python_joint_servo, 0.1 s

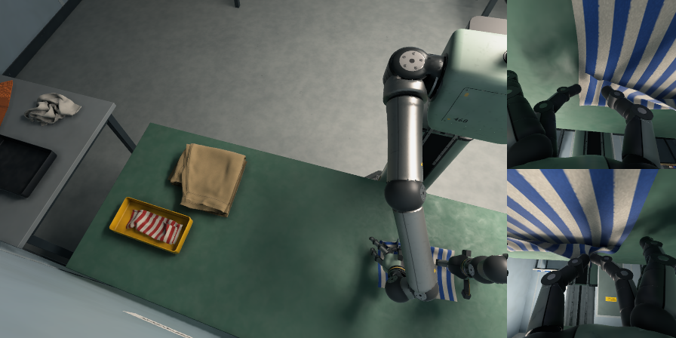R joints 79 -9 -146 43 -72 68 -140, 427 -73 43, -72 4 -70, 4 -99 -11, 0, tips 0 -12 146, 23 77 145, 0 5 148, -23 89 140. L joints 81 23 -117 94 -64 5 -102, 414 112 29, -26 -3 -97, 13 -99 0, 30, tips 0 25 145, 23 -102 129, 0 -23 146, -23 -102 129. Torso joints 822. Base. Camera 844 -341 1280, -41 -24 -88, -34 93 -10
right.servo_j([1.375, -0.154, -2.541, 0.758, -1.250, 1.185, -2.436])
right.gripper.move(0.000)
right.move_thumb(0.000, -0.012, 0.146)
right.move_index(0.023, 0.077, 0.145)
right.move_middle(0.000, 0.005, 0.148)
right.move_ring(-0.023, 0.089, 0.140)
left.servo_j([1.419, 0.405, -2.034, 1.641, -1.115, 0.080, -1.788])
left.gripper.move(0.030)
left.move_thumb(0.000, 0.025, 0.145)
left.move_index(0.023, -0.102, 0.129)
left.move_middle(0.000, -0.023, 0.146)
left.move_ring(-0.023, -0.102, 0.129)
torso.move(0.822)
base.move(0.000, 0.000, 0.000)

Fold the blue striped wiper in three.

right.servo_j([1.377, -0.152, -2.541, 0.761, -1.251, 1.186, -2.437])
right.gripper.move(0.009)
right.move_thumb(0.000, -0.021, 0.144)
right.move_index(0.023, 0.094, 0.135)
right.move_middle(0.000, 0.017, 0.146)
right.move_ring(-0.023, 0.096, 0.134)
left.servo_j([1.422, 0.406, -2.034, 1.640, -1.116, 0.082, -1.789])
left.move_thumb(0.000, 0.024, 0.145)
left.move_index(0.023, -0.103, 0.128)
left.move_middle(0.000, -0.024, 0.146)
left.move_ring(-0.023, -0.103, 0.129)
